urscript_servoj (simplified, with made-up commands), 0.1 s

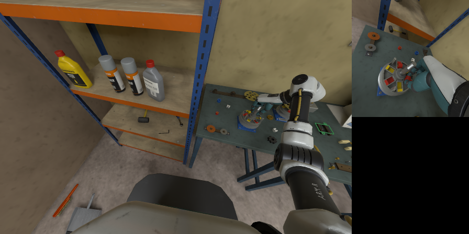R joints 49 29 64 58 -99 -57, 574 -368 92, -4 5 -100, 57 82 2, 3, tips 16 33 124, 16 57 125, 7 45 63, -10 42 56, -22 42 51. Torso joints 360. Base. Head 9 51. Camera 82 7 604, 60 10 -79, 15 -99 -1
servoj([0.8518, 0.5032, 1.1184, 1.0074, -1.7197, -0.9957])
rq_move(248)
set_thumb([0.016, 0.033, 0.124])
set_index([0.016, 0.057, 0.125])
set_middle([0.007, 0.045, 0.063])
set_ring([-0.010, 0.042, 0.056])
set_little([-0.022, 0.042, 0.051])
set_torso([0.360])
set_base([0.000, 0.000, 0.0000])
set_head([0.1538, 0.8847])

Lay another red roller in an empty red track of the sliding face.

servoj([0.8762, 0.4942, 1.0793, 1.0045, -1.7415, -1.0497])
rq_move(255)
set_thumb([0.016, 0.043, 0.121])
set_index([0.018, 0.047, 0.122])
set_ring([-0.010, 0.043, 0.056])
set_little([-0.021, 0.042, 0.051])
set_base([0.000, 0.000, -0.0001])
